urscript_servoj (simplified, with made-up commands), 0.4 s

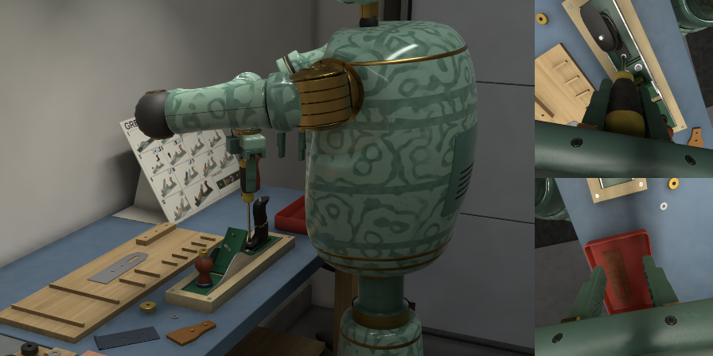R joints 89 58 -93 140 115 -105 26, 338 -207 1092, 1 1 -100, 100 -1 1, 42. L joints 85 13 -93 116 115 -109 5, 352 -3 1071, 0 0 -100, -74 68 0, 29. Torso joints 456. Base. Camera -441 1504 1616, 42 -86 -30, -90 -44 0
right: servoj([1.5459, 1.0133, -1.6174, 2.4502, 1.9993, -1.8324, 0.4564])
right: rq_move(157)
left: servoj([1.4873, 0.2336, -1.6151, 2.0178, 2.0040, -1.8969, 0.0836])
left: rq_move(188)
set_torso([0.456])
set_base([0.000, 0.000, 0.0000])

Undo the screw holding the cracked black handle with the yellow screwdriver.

right: servoj([1.5415, 1.0166, -1.6167, 2.4475, 1.9936, -1.8300, 0.4499])
left: servoj([1.5941, 0.2222, -1.7244, 2.0199, 1.9772, -1.7241, 0.9808])
left: rq_move(211)
